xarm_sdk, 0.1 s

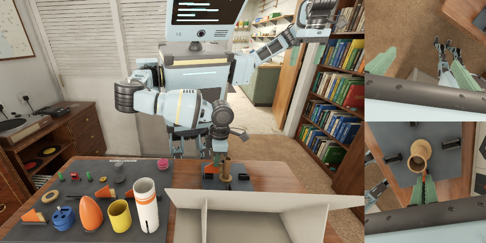R 457 -43 94, -1 0 -100, 95 -30 -1, 3. L 316 392 421, 0 0 -100, 0 -100 0, 110. Base. Camera 910 -275 521, -87 20 -45, 23 97 -2
right.set_servo_cartesian([456.9, -43.1, 94.1, -179.4, 0.4, 72.5])
right.set_gripper_position(25)
left.set_servo_cartesian([316.4, 391.6, 420.5, -180.0, 0.0, 0.0])
left.set_gripper_position(850)
base.move(0.0, 0.0, 0.0)

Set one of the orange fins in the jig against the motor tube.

right.set_servo_cartesian([457.0, -42.2, 88.2, -179.4, 0.4, 72.5])
right.set_gripper_position(3)
left.set_servo_cartesian([316.4, 391.8, 420.5, -180.0, 0.0, 0.0])
base.move(0.1, 0.0, 0.0)
